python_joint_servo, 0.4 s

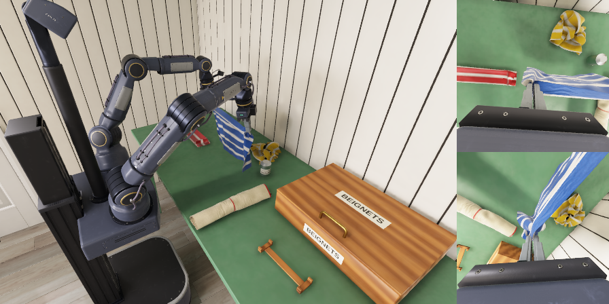R joints 0 39 28 61 -40 81 -105, 603 -156 287, 21 1 -98, 74 65 16, 3. L joints -33 40 -35 61 2 74 4, 602 159 286, 21 -1 -98, 0 -100 1, 3. Torso joints 493. Base. Camera 22 -934 794, 44 71 -55, 85 -53 -1
right.servo_j([-0.008, 0.674, 0.484, 1.062, -0.697, 1.420, -1.833])
right.gripper.move(0.003)
left.servo_j([-0.568, 0.694, -0.616, 1.070, 0.026, 1.287, 0.064])
left.gripper.move(0.003)
torso.move(0.493)
base.move(0.000, 0.000, 0.000)

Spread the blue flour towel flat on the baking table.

right.servo_j([-0.008, 0.673, 0.481, 1.062, -0.701, 1.423, -1.832])
right.gripper.move(0.004)
left.servo_j([-0.568, 0.693, -0.621, 1.071, 0.020, 1.289, 0.065])
